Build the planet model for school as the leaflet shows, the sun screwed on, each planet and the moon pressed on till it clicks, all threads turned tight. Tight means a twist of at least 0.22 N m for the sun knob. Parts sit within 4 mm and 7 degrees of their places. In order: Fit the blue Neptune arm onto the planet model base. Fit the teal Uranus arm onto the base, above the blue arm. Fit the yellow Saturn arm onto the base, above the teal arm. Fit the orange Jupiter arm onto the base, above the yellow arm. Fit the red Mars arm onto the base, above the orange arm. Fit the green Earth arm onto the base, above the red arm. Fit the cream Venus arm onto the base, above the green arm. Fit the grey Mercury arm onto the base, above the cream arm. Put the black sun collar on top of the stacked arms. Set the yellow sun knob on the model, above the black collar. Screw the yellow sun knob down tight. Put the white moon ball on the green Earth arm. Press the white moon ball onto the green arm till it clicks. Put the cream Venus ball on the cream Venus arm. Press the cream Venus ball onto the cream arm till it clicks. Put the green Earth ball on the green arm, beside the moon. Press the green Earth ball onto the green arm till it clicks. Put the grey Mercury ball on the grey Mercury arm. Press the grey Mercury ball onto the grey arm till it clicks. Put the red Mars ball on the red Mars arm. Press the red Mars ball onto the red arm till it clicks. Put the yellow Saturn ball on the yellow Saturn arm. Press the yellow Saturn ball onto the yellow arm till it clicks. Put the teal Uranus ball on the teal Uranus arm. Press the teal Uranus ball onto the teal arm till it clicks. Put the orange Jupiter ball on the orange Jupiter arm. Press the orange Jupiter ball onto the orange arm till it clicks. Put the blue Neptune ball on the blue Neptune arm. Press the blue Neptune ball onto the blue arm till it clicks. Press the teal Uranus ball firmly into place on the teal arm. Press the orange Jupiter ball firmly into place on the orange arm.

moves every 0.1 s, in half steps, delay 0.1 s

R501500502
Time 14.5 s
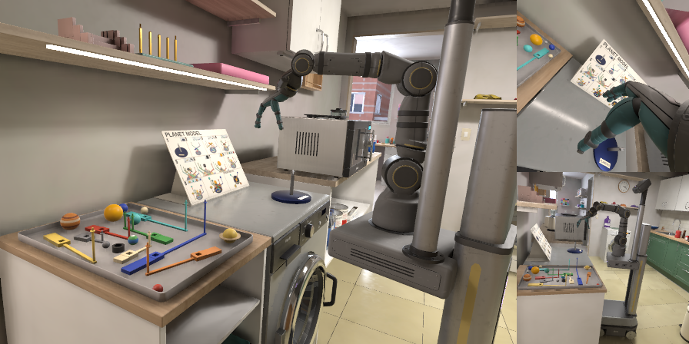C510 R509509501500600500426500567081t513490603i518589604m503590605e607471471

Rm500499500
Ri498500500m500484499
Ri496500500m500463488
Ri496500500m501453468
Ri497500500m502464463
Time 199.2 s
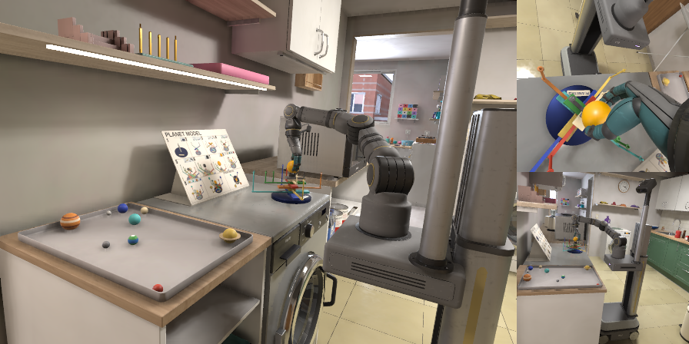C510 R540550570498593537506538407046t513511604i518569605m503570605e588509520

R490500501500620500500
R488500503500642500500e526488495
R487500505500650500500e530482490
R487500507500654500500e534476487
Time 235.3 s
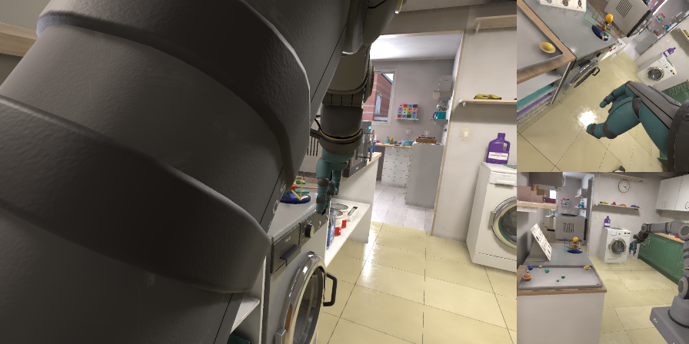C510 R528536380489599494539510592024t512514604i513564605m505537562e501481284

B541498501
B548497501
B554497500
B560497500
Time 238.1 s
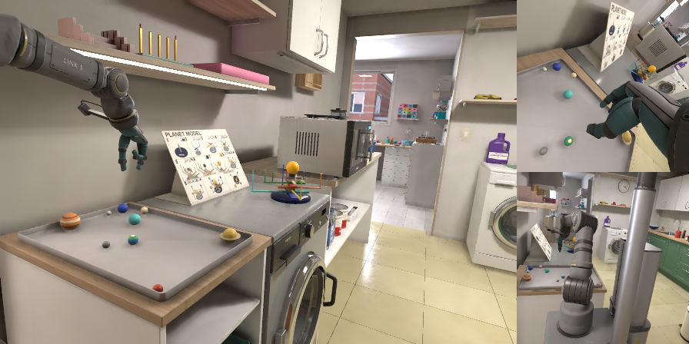C510 R421537446489599494539510592023t512515604i513564605m505537562e395481349

R445548564504492499500t500502500i500498500m500499500
R426564588506488498500t500505500i500495500m500500499
R411576602506488498500t501512498i501489498m500500498
R404582613508486500500t500502500i500498500m500500501
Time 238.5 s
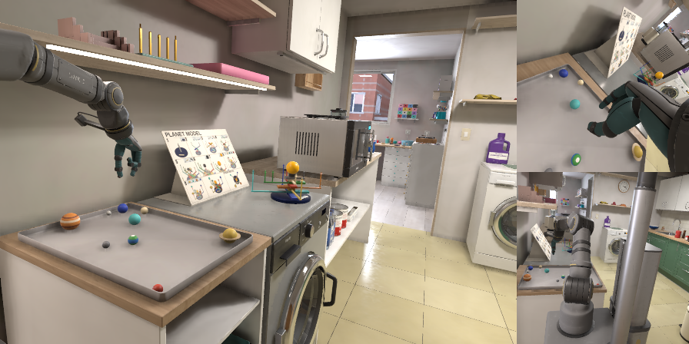C510 R411546458489599496534507594014t513521604i513558605m505536561e396486358

R399586616508486500500t500506499i500494499m500500501
R401588616510486499500t499497501i499502501
R402588613510486499500t500503500i500497500
R415584599510488497500t500499501i500501501
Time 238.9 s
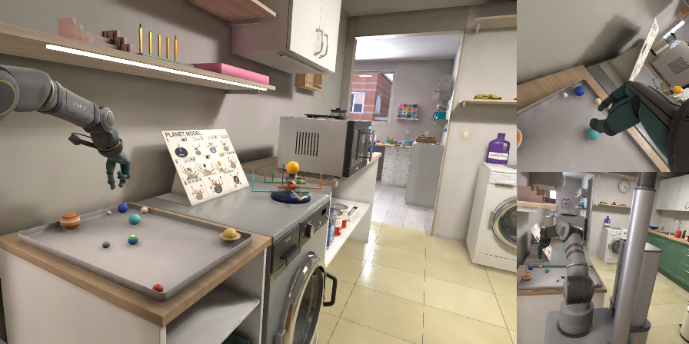C510 R396560477489599499526504596010t513523604i513555605m505536562e392499374

R429578581508490498500t500505499i500495499
R450562555t500498500i500501500
R470544533
R486524516t500497501
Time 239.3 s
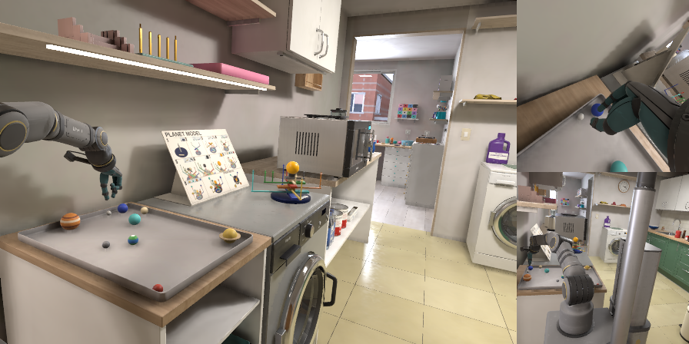C510 R387570487490600501522501598009t513524604i513555605m505536562e387512383

R494512508
hold
hold
R498500501
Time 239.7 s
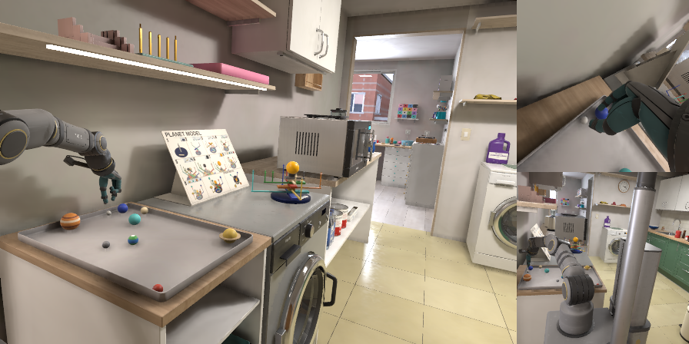C510 R386572488490600502522500598011t513522605i513556605m505536562e386514384

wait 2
R498506501500498500500
R498514501
R496528499501498502500
R496538499
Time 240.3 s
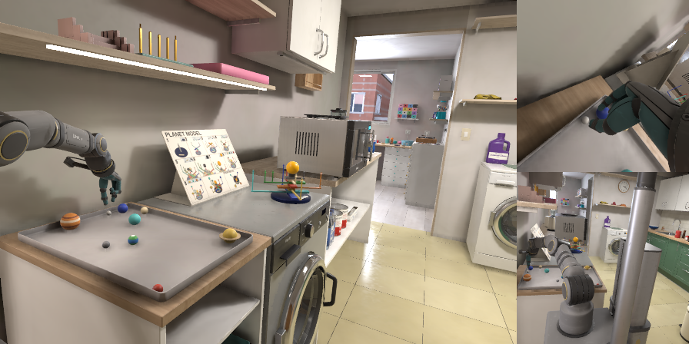C510 R386574488490599502521500598011t513522605i513556605m505536562e386515384

R496544499
R496544499t500504500i499499501
R494536500t500506500i500497501
R496524501t500506500i500496500
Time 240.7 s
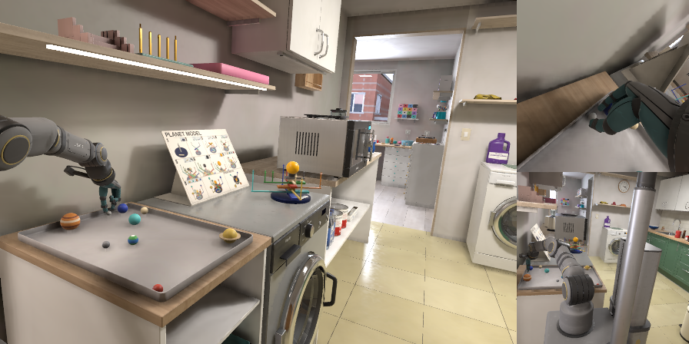C510 R385581488489599502521500598008t513525605i513555606m505536562e386517385

Rt500506500i501493500
Rt500505500i501493500
Rt500502499i500497499
Rt500507497i500494497m500500499
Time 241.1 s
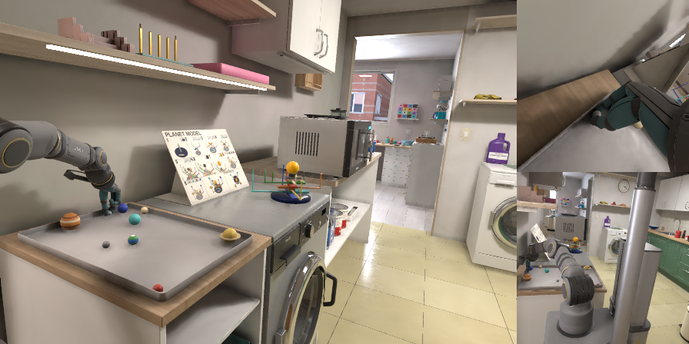C510 R385582489489599502521500598003t513528605i513551607m505536562e386518385

Rt501508497i501493497m500500497
Rt500509498i501492498
Rm500500497
Ri501492498m500500497
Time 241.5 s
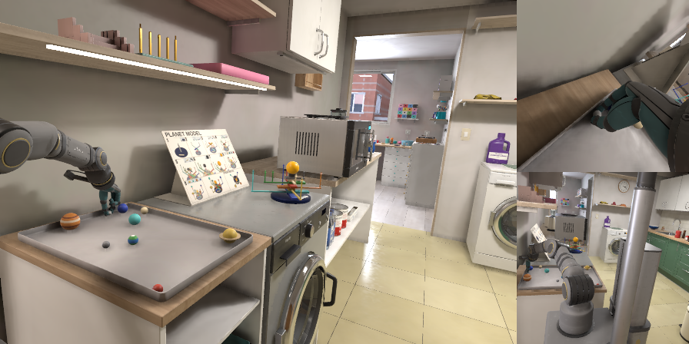C510 R385582488489599502521500598002t513529605i513551606m505537559e386518385

hold
hold
R498492499t501508497m500500497
R498480499
R499458498501500498500
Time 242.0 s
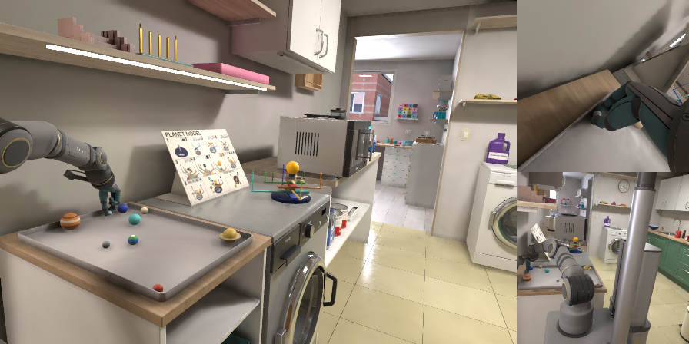C510 R385582488489599502521500598002t513529605i513551606m505537555e386517385

R500436500
R500414500
R499400498500500500500e503474489
R511396493e510470485
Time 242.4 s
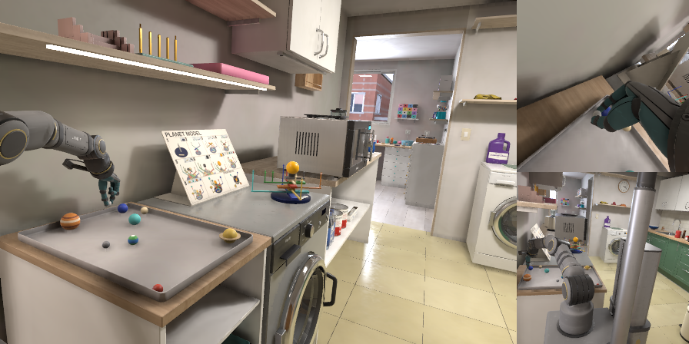C510 R385570488490599503521499598002t513529604i513551606m505537555e386513383

R527398485
R552408471
R575418457
R599430444
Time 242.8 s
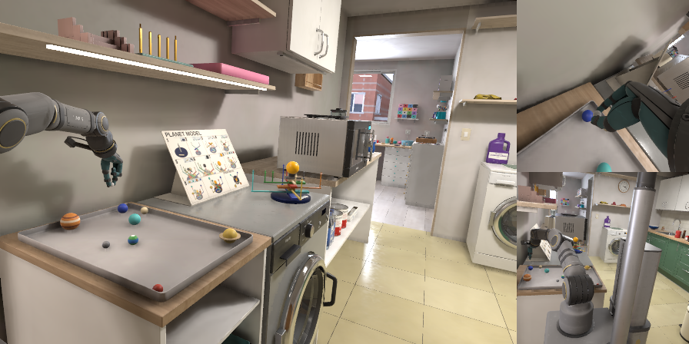C510 R392555485490599503521499598002t513529604i513551606m505537555e390506379

R615436436
R625440431
R628442428
R630444428
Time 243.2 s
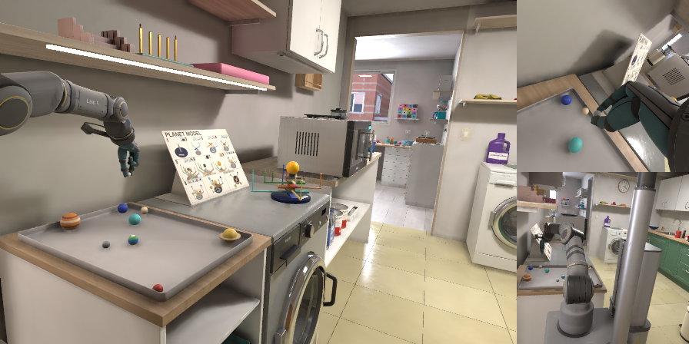C510 R411545475490599503521499598002t513529604i513551606m505537555e399498370

R628444429
R619448433
R604454441
R579464456
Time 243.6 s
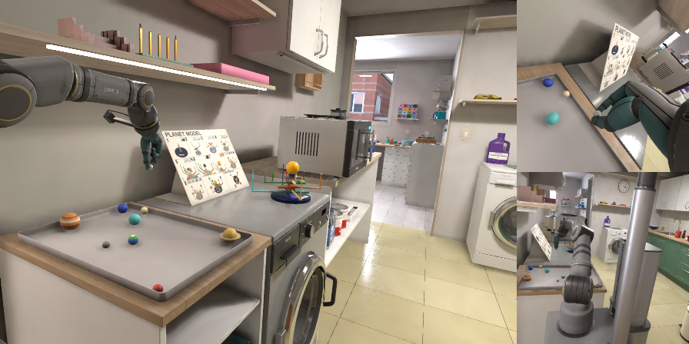C510 R430537464490599503521499598002t513529604i513551606m505537555e406496363

R556474469
R533486483
R514492492
hold
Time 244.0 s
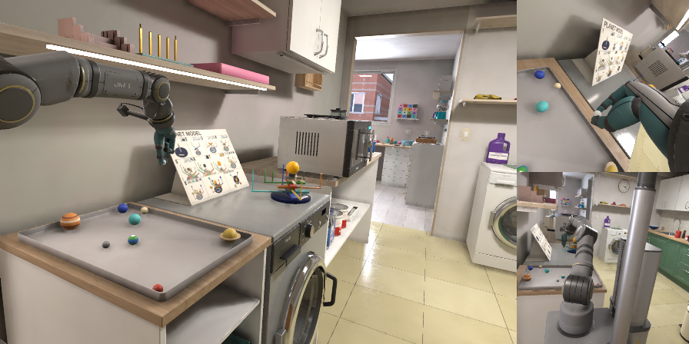C510 R438534460490599503521499598002t513529604i513551606m505537555e408496361

hold
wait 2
B496500500
B489500500
B480501500
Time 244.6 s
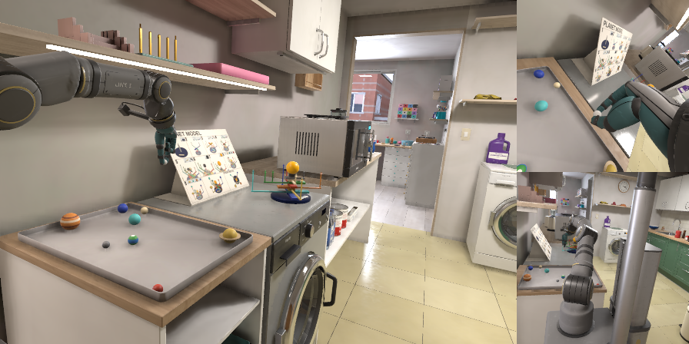C510 R438534460490599503521500598002t513529604i513551606m505537555e410496360

B471501500
B463501500
B455502500
B449502500
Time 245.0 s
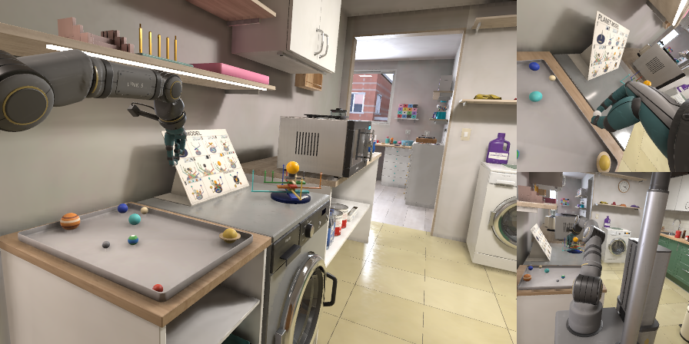C510 R449534453490599503521500598002t513529604i513551606m505537555e422496353

B443502500
B437502500
B433502500
B429502500
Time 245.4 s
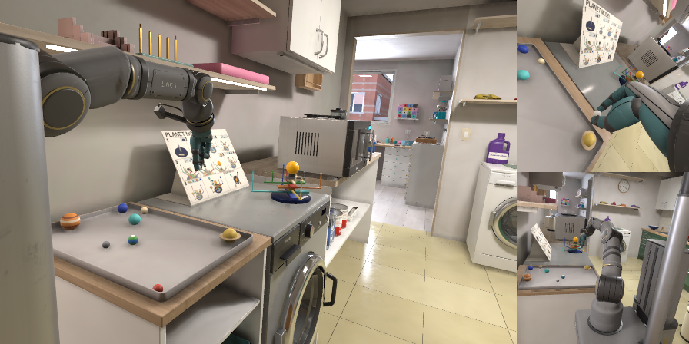C510 R470534441490599503521500598002t513529604i513551606m505537555e444496340

B427503500
B425503500
B425503499
B426503499
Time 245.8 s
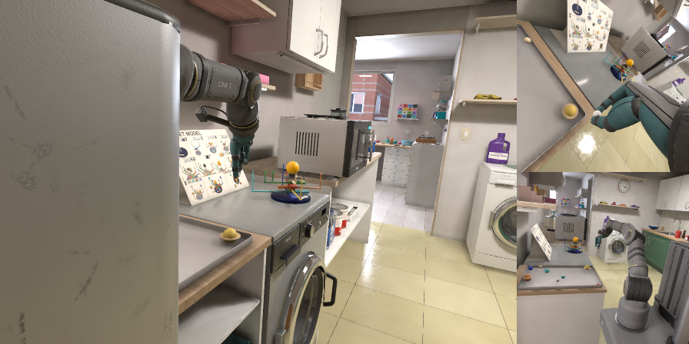C510 R496534425490599503521500598002t513529604i513551606m505537555e470496325

B428503500
B430502500
B434502500
B438502500
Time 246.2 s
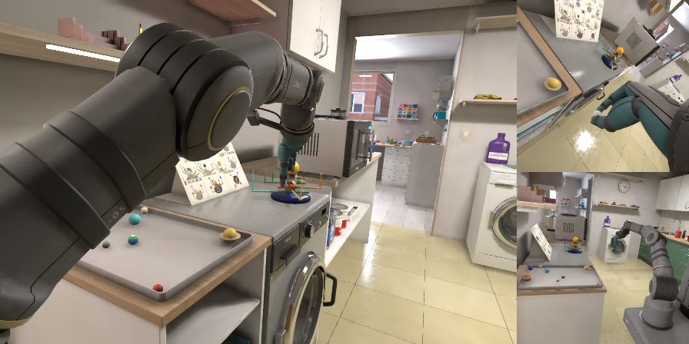C510 R522534410490599503521500598002t513529604i513551606m505537555e495496310

B444502500
B450502500
B458501500
B465501500
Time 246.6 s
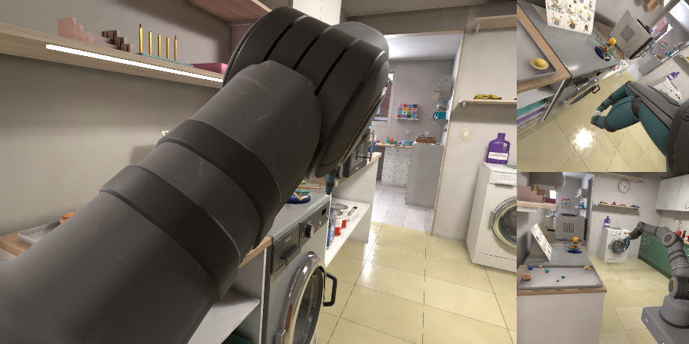C510 R541534399490599503521500598002t513529604i513551606m505537555e513496299

B473501500
B482501500
B491500500
Rt501507498i502491497m500501499 B497498500
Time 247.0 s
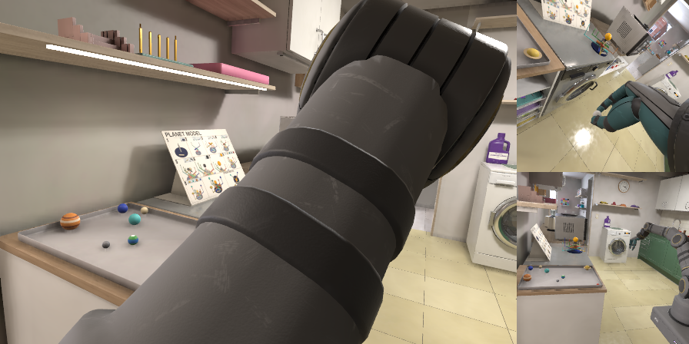C510 R550534393490599503521500598002t513529604i513551606m505537555e520496295

B500494500
B500489500
B500482500
B501476500
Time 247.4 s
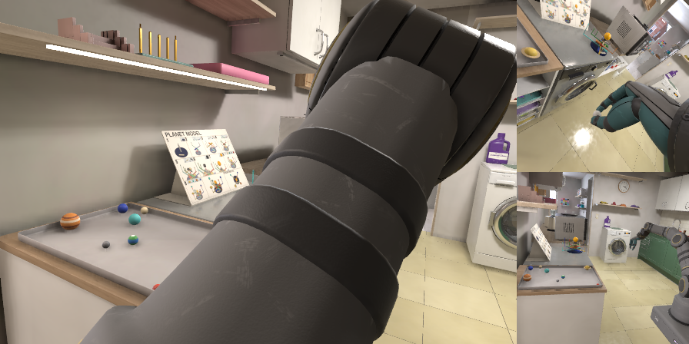C510 R551534396490599503521499598003t513528604i514550606m505538554e522496298

B501470500
B501464500
B500458500
B500453500
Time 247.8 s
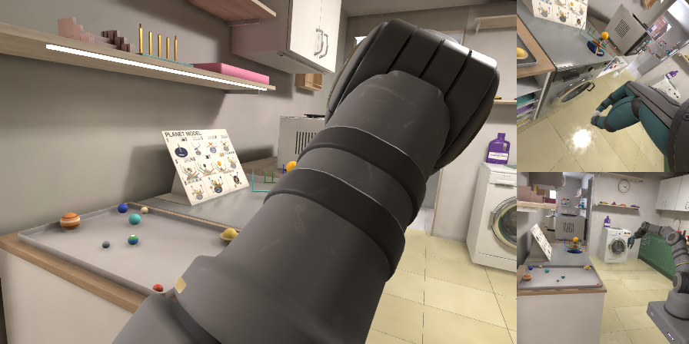C510 R557534407490599503521499598003t513528604i514550606m505538554e529496311

B501449500
B501444500
B501440500
B501436500
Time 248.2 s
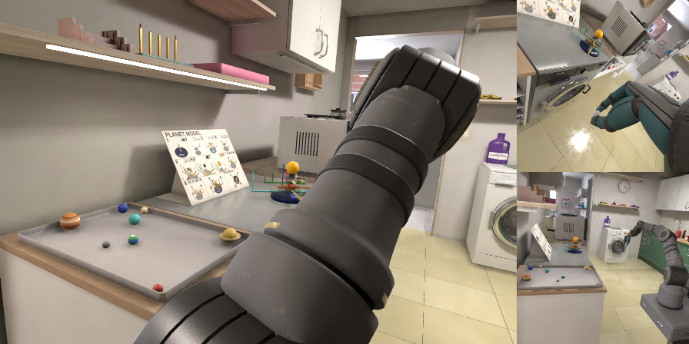C510 R567534427490599503521499598003t513528604i514550606m505538554e539496331

B501433500
B501429500
B501427500
B501425500
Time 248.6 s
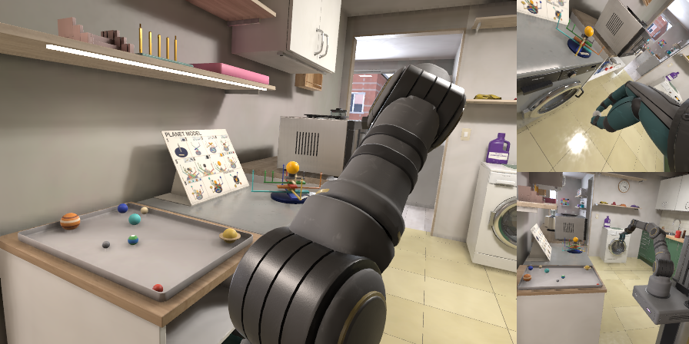C510 R581534451490599503521499598003t513528604i514550606m505538554e553496356

B501423500
B501422500
B501422500
B501422500
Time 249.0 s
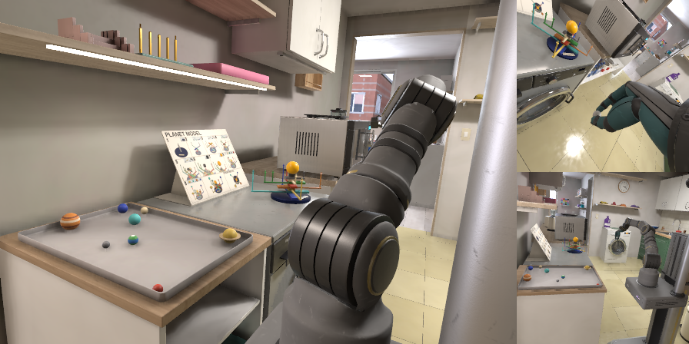C510 R596534480490599503521500598003t513528604i514550606m505538554e568496384

Rt502508498i500492497 B501422500
B501423500
B501425501
B501427501
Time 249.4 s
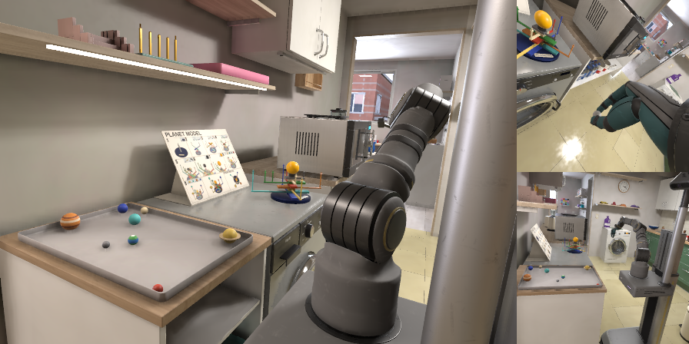C510 R611534508490599503521500598003t514528605i513550605m505538554e583496413

B500429500
B500431500
B501435500
B501439500
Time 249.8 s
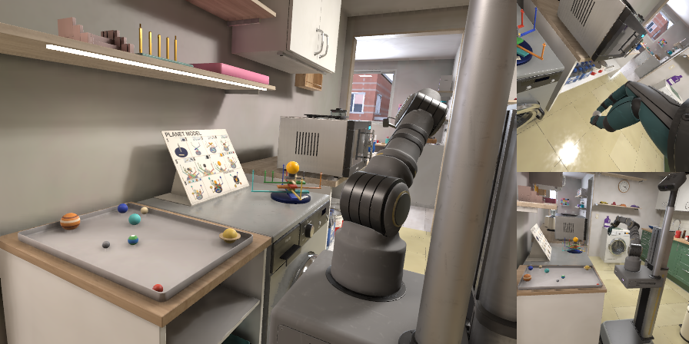C510 R624534533490599503521500598003t514528605i513550605m505538554e596496438

B501443500
B501447500
B501452500
B500457500
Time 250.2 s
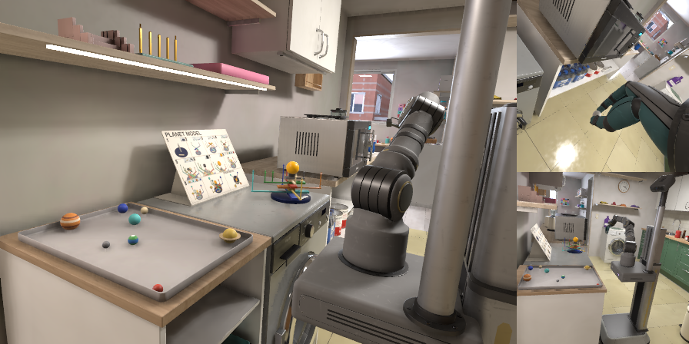C510 R635534554490599503521500598003t514528605i513550605m505538554e606496457

B500463500
B500469500
B501474500
B500480500
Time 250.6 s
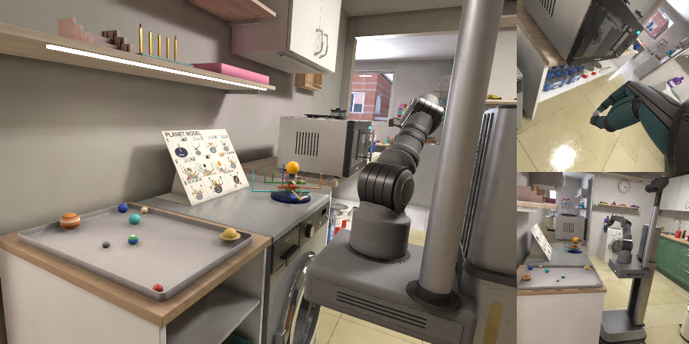C510 R642534567490599503521500598003t514528605i513550605m505538554e613496469

B500486500
B500493500
hold
Rt499508498
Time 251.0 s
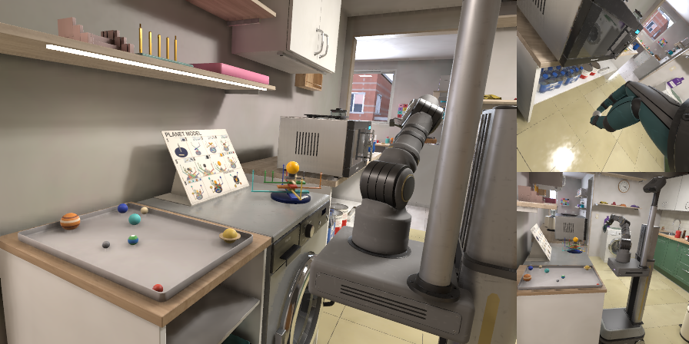C510 R644534571490599503521500598003t514528605i513550605m505538554e614496472

hold
hold
R484500500500498500500
R465500499500496500500
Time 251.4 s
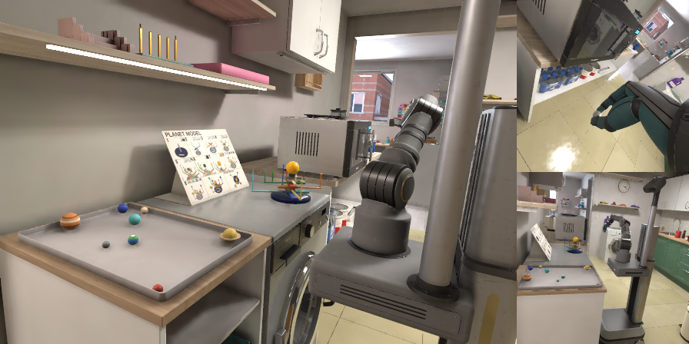C510 R644534571490599503521500598004t512528605i513550605m505538554e614496472

R431500498500490500500
R398500498500484500500
R365500497500480500500
R341502495500476500500t502509498i501493498
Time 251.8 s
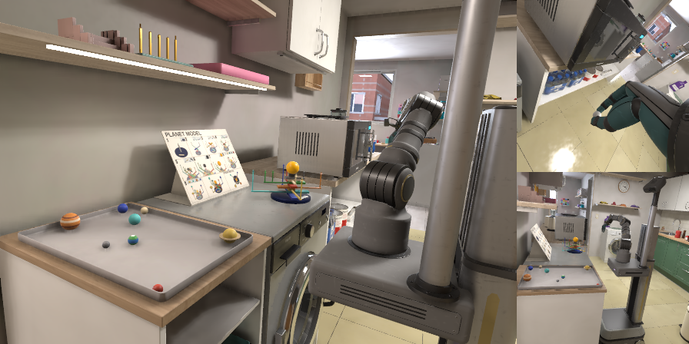C510 R634534571490599502516499599003t512528605i513550605m505538554e610491469

R327502495500474500500
R322502494498474501500
R320502494498474501500
R320502494498474501500e458480497
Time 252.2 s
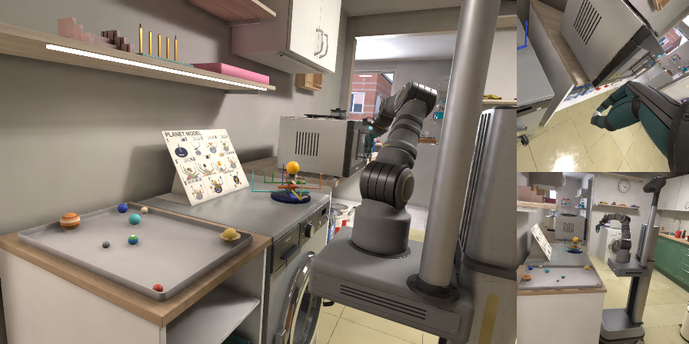C510 R607534570490599501502499600003t513529605i513550605m505538554e602484466

R320502494500474500500
R320502494500474500500
R320504494500472500500
R321502496500472500500
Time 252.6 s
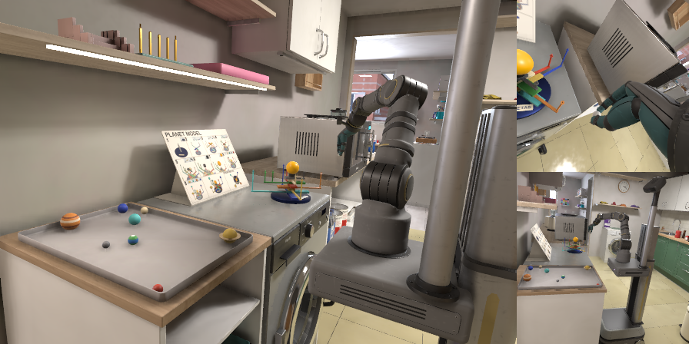C510 R579535569490599499488500599003t513529605i513550605m505538554e595482467

R321502496500472500500
R321502496501474502500
R320502494501474502500
R320504494500474500500
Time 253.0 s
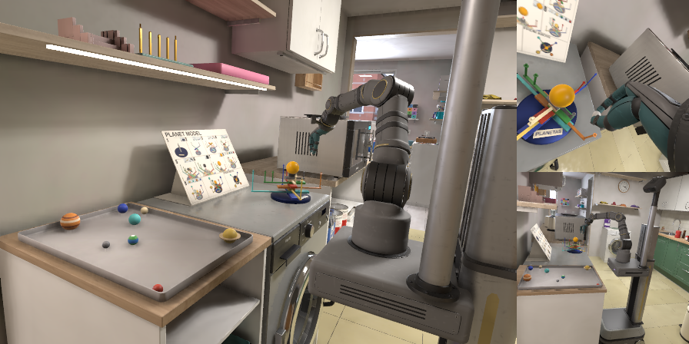C510 R551535569490599497473500596003t513529605i513550605m505538554e588484472

R325506495500474500500e443536550
R331512496500476500500
R356528495501478502500
R383544496501482502500
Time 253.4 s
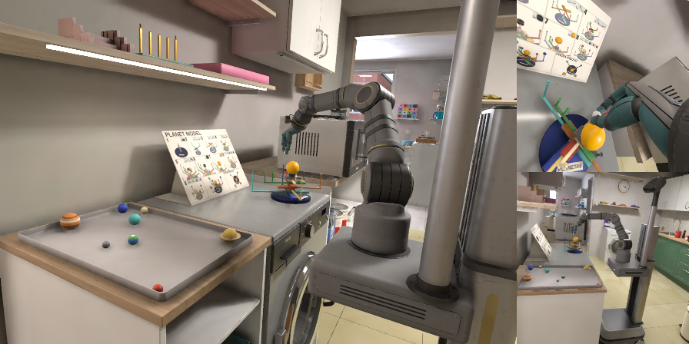C510 R523537568491600496460500592003t513529605i513550605m505538554e578490480

R422562496
R454570498500494500500
R479564499
R492548500
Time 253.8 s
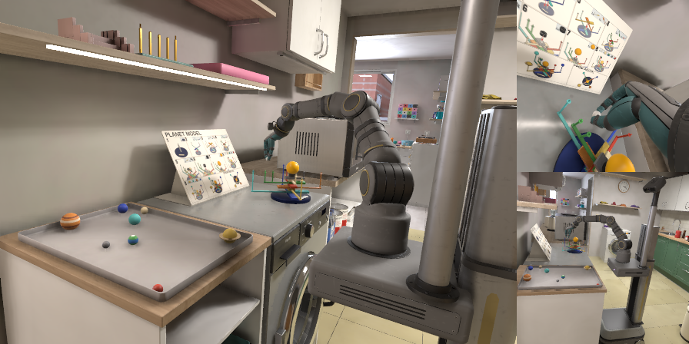C510 R511546567491599495454500589003t513529605i513550605m505538554e573494483

R498530501
R500516500
hold
hold
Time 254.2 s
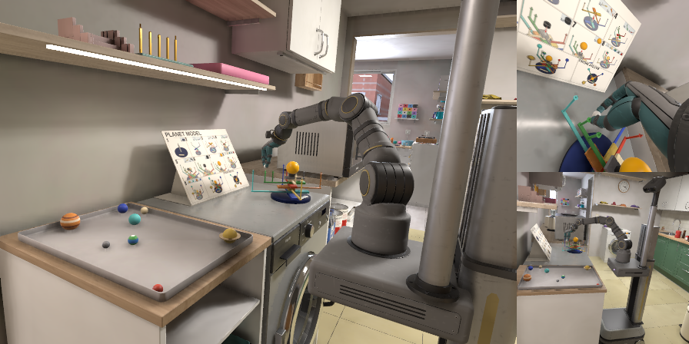C510 R510551567491599495454500589003t513529605i513550605m505538554e573494484

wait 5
R502500499
hold
hold
hold
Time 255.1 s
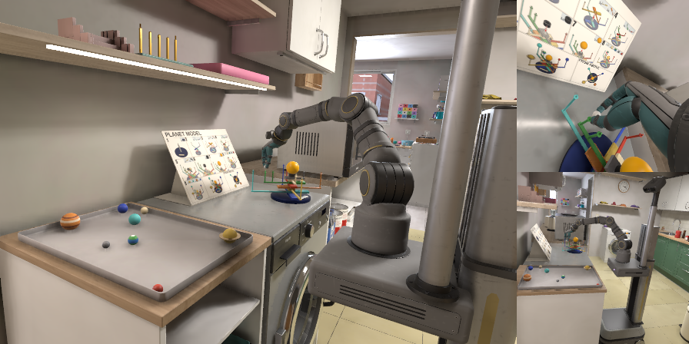C510 R510551567491599495454500589003t513529605i513550605m505538554e574494484

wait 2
R500504500
R500508500
R500512500501500502500
R500512500
R500512500
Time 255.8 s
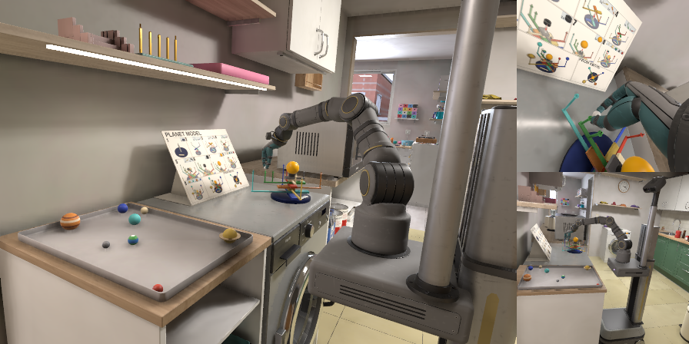C510 R510553567491599495454500589003t513529605i513550605m505538554e574494484

R500512500
R500512500
R500512500
R498498501
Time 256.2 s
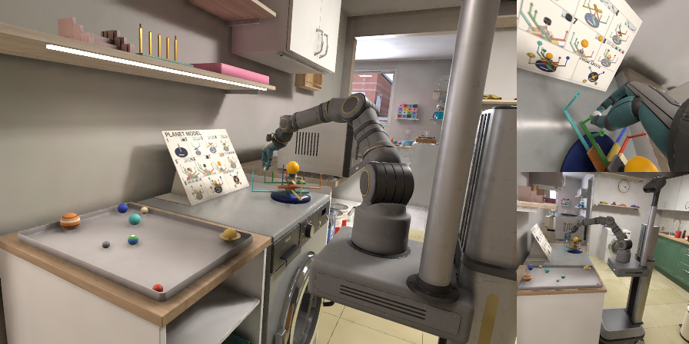C510 R511554567490599496454499589003t513529605i513551605m505538554e574495484

R498494501
hold
hold
hold
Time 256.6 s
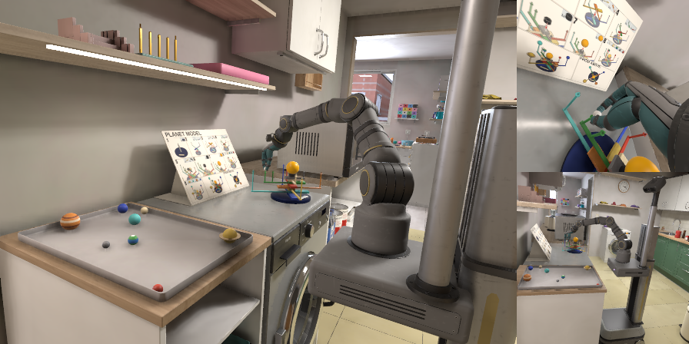C510 R510554567490599495454500589003t513528605i513551605m505538554e574494484

hold
R500498500t500509497
R500496500
R500492500
R500490500498500499500
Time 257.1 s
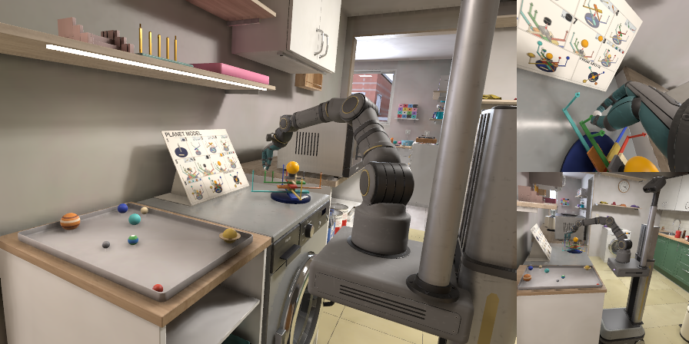C510 R510553567490599495454500589003t513529605i513551605m505538554e574494484

R500490500
R500492500
hold
hold
